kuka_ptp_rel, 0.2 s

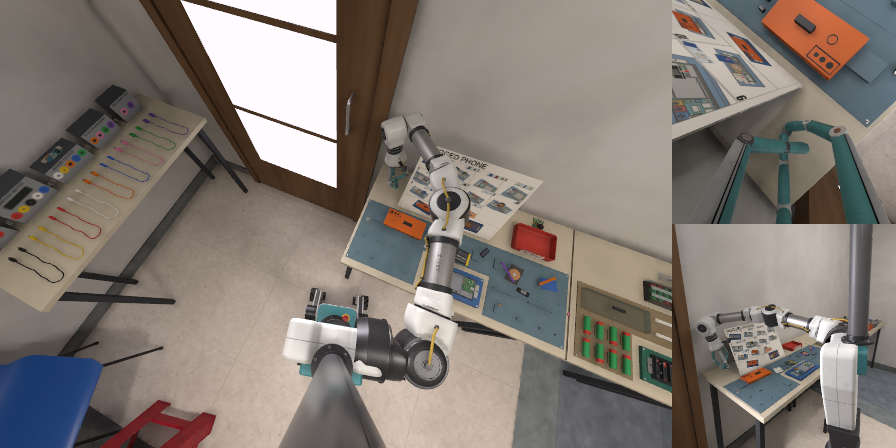R joints 105 13 -118 39 -77 96 115, 702 -191 47, -16 -30 -94, 3 95 -31, 23, tips 0 34 176, 9 3 198, -9 5 198. Torso joints 271. Base. Camera 127 3 946, 35 6 -93, 15 -99 0

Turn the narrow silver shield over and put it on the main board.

PTP_REL {A1 0.84, A2 1.07, A3 -0.14, A4 2.93, A5 0.53, A6 0.08, A7 -13.21}
GRIP(8.0)
